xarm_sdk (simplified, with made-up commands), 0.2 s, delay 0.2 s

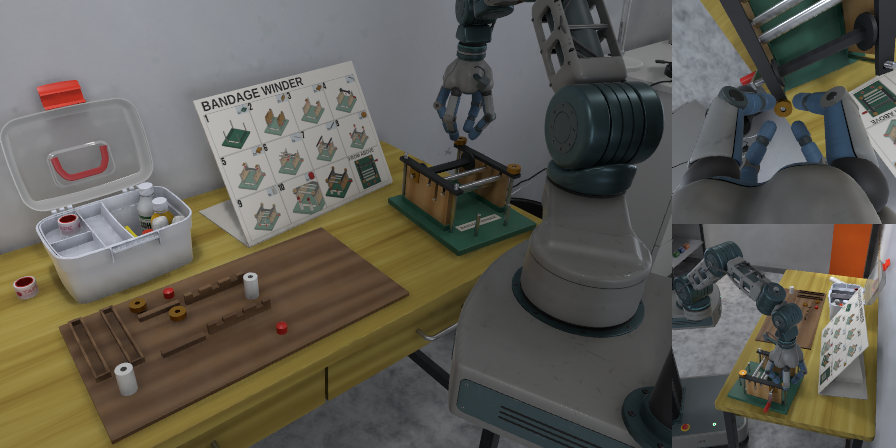R 400 -523 151, 0 0 -100, 99 -15 0, 37, tips 0 -28 157, 29 0 158, 0 28 157, -29 0 158. Base. Camera 32 637 624, 44 -73 -52, -86 -52 0
arm.set_servo_cartesian([400.3, -522.6, 151.0, 179.9, 0.1, 81.4])
arm.set_gripper_position(198)
arm.move_thumb(0.0, -28.1, 157.2)
arm.move_index(28.8, 0.0, 157.7)
arm.move_middle(0.0, 28.4, 157.1)
arm.move_ring(-28.8, 0.0, 157.5)
base.move(0.0, 0.0, 0.0)

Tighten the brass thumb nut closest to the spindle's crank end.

arm.set_servo_cartesian([400.0, -524.4, 134.2, 179.9, 0.1, 81.4])
arm.set_gripper_position(200)
arm.move_thumb(0.0, -28.3, 156.5)
arm.move_index(28.7, 0.0, 157.7)
arm.move_middle(0.0, 28.3, 157.2)
arm.move_ring(-28.5, 0.0, 156.7)
